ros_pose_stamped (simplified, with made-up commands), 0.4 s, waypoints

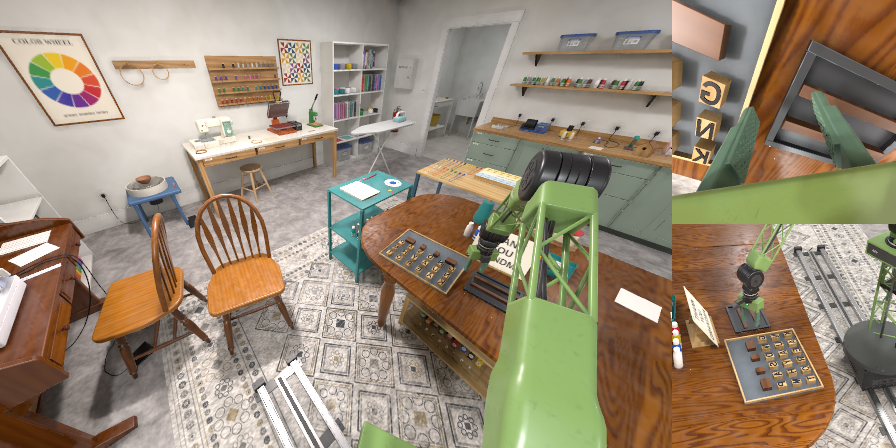R 961 -105 58, 0 0 -100, 26 -96 0, 59. Base. Camera 21 228 879, 75 31 -59, 38 -93 0
pose: {position: {x: 0.9612, y: -0.1050, z: 0.0578}, orientation: {x: -0.991, y: -0.133, z: 0.000, w: 0.000}}
gripper: {position: 0.0589}
base: {forward: 0.0000, left: 0.0000, turn_left: 0.000}

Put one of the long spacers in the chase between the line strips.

pose: {position: {x: 0.9960, y: -0.0582, z: 0.0578}, orientation: {x: -1.000, y: 0.016, z: 0.001, w: 0.000}}
base: {forward: -0.0002, left: -0.0002, turn_left: 0.000}
